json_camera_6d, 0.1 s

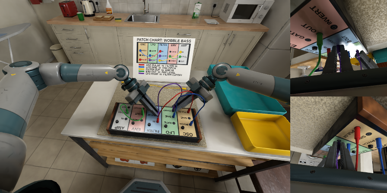R 160 59 598, -68 64 36, 31 70 -65, 11. L 56 81 583, 64 72 26, 50 -65 58, 10. Base. Head 6 47. Camera 564, 0 -68 -74
{"right": {"position": [0.160, 0.059, 0.598], "rotation": [0.666, 0.325, 0.671, 0.310, 0.698, -0.646], "gripper": 0.011}, "left": {"position": [0.056, 0.081, 0.583], "rotation": [-0.585, 0.240, 0.774, 0.499, -0.646, 0.578], "gripper": 0.010}, "base": [0.000, 0.000, 0.000], "head": [0.097, 0.824]}

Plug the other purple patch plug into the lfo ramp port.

{"right": {"position": [0.159, 0.070, 0.610], "rotation": [0.668, 0.327, 0.669, 0.310, 0.694, -0.649], "gripper": 0.000}, "left": {"position": [0.055, 0.082, 0.584], "rotation": [-0.603, 0.224, 0.765, 0.499, -0.643, 0.581], "gripper": 0.000}, "base": [0.000, 0.000, 0.000], "head": [0.096, 0.824]}
